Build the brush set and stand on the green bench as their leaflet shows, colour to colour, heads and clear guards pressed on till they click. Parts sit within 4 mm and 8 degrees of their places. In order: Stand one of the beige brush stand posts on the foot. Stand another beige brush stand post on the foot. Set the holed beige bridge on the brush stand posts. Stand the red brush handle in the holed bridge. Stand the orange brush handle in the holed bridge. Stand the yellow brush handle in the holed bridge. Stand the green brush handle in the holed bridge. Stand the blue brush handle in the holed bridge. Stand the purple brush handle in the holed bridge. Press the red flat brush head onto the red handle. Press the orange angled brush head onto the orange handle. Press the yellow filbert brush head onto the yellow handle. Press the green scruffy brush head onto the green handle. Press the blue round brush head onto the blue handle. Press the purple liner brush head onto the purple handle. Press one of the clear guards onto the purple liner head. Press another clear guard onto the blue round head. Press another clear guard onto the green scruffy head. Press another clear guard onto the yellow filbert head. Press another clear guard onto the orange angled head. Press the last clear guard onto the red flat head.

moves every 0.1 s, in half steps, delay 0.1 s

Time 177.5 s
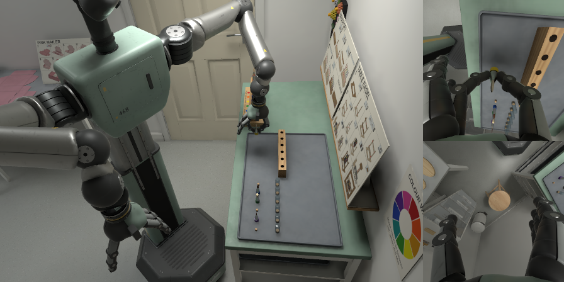C545 R434670344501600500571500570126t500425645i523574647m500574647r477574647e361581351 L519741518492600501599508486007t500513644i523420644m500488646r477423645e502629578

L501468604e411478552
L503468605e416476545
L503468605
L503468601
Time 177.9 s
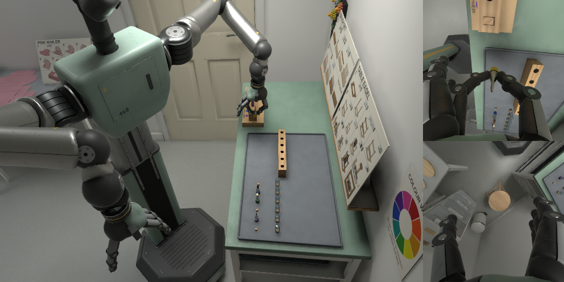C545 R434670344501600500571500570126t500425645i523574647m500574647r477574647e361581351 L520734541492600501599508486007t500513644i523420645m500488646r477423645e483624589

L501470602500498500500
L501472604e438480517
L501478604e453486510
L503486607e463486507
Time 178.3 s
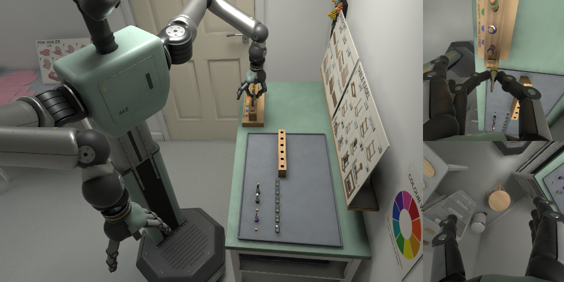C545 R434670344501600500571500570126t500425645i523574647m500574647r477574647e362581351 L521728564492600501599508486007t500513644i523420645m500488646r477423645e469619593

L503494607e480488502
L503498605e488490501
L502502597e496492500
L500510570e502502500
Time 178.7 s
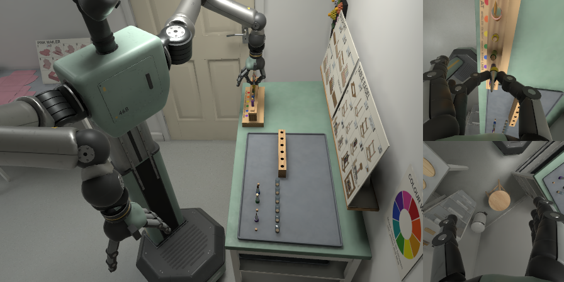C545 R434670344501600500571500570126t500425645i523574647m500574647r477574647e362582351 L523727587492600500599508487007t500513644i523420645m500488646r477423645e466617593

L498514542
L498508518
hold
hold
